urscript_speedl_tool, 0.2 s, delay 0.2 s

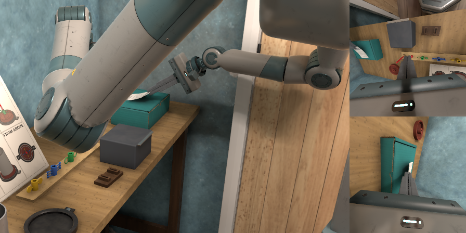R -50 469 1387, -78 57 25, -55 -82 18, 0. L -197 414 1044, 8 94 33, -22 34 -91, 1. Base. Camera 575, 2 37 93, 100 -6 0

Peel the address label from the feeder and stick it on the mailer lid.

speedl(in_tool([0.001, -0.012, 0.009, 0.19, 0.00, 0.00]), a=5) # right
rq_move(239) # right
speedl(in_tool([0.000, 0.000, 0.000, 0.00, 0.00, 0.00]), a=5) # left
rq_move(245) # left
set_base([0.000, 0.000, 0.00])
